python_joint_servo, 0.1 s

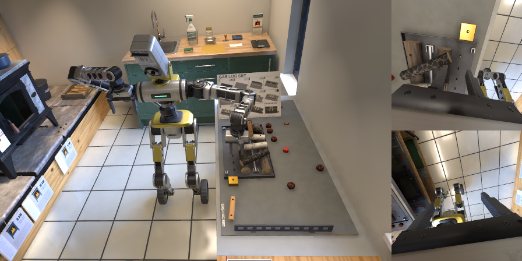R joints 147 43 -107 114 -44 97 -113, 303 -157 340, 0 0 -100, 0 -100 0, 110. L joints 79 71 -69 92 87 -102 15, 435 416 143, -1 -1 -100, -10 -100 1, 43. Torso joints 376. Base. Camera 1436 338 1037, -80 -9 -60, -5 99 -9
right.servo_j([2.573, 0.758, -1.865, 1.982, -0.760, 1.691, -1.977])
right.gripper.move(0.110)
left.servo_j([1.387, 1.231, -1.196, 1.604, 1.524, -1.781, 0.257])
left.gripper.move(0.043)
torso.move(0.376)
base.move(0.000, 0.000, 0.000)

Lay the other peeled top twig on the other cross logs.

left.servo_j([1.413, 1.025, -1.202, 1.385, 1.447, -1.786, 0.215])
